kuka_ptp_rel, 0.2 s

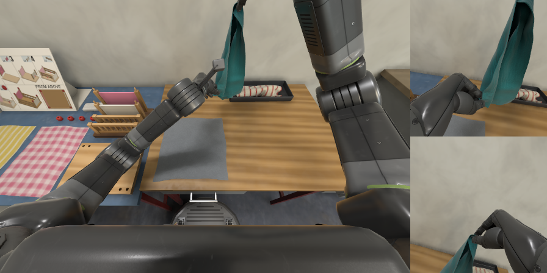R joints 86 21 -41 103 28 -99 57, 577 -95 1249, 51 17 -84, 86 -16 49, 0, tips 16 39 126, 16 53 126, 6 45 65, -10 41 58, -22 41 53. L joints 50 12 -49 116 7 -88 96, 517 -41 1016, 37 -61 -70, -91 -41 -12, 0, tips 15 -39 125, 22 -51 126, 4 -47 126, -12 -47 122, -27 -49 110. Torso joints 282. Base. Head 0 54. Camera 89 -1 1358, 54 0 -84, 0 -100 0

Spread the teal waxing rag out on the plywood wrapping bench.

R: PTP_REL {A1 -0.78, A2 0.51, A3 0.45, A4 0.16, A5 1.05, A6 0.42, A7 -0.62}
R: GRIP(0.4)
L: PTP_REL {A1 0.65, A2 3.20, A3 1.41, A4 1.60, A5 3.05, A6 -0.11, A7 -3.18}
